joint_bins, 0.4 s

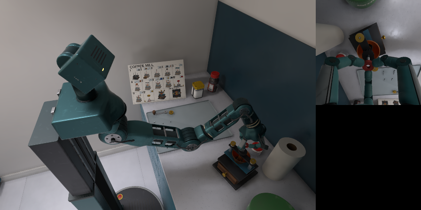R joints 3 59 77 -19 -99 -160, 656 -67 224, 0 -1 -100, -84 54 0, 21, tips 0 -20 136, 16 9 135, -17 10 135. Torso joints 701. Base. Camera 181 -501 991, 11 72 -68, 98 -19 -4

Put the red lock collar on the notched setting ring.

128 119 127 128 137 131 12 128 128 128 128 128 128 128 128 128 128 128 128 128
